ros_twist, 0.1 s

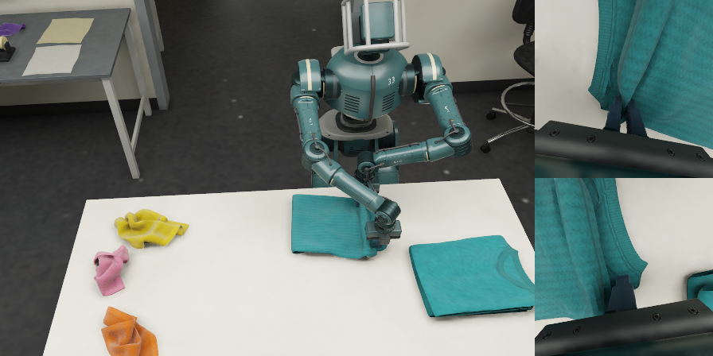R 522 -6 817, -16 0 -99, 1 100 0, 0. L 341 -42 828, 0 -1 -100, 0 -100 1, 10. Base. Camera 1621 -370 2281, -70 0 -71, 3 100 -4

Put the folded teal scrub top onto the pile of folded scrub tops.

right_twist: {linear: {x: 0.000, y: 0.000, z: 0.000}, angular: {x: 0.00, y: 0.00, z: 0.00}}
right_gripper: {position: 0.000}
left_twist: {linear: {x: 0.000, y: 0.000, z: 0.000}, angular: {x: 0.00, y: 0.00, z: 0.00}}
left_gripper: {position: 0.006}
cmd_vel: {linear: {x: 0.000, y: 0.000}, angular: {z: 0.00}}
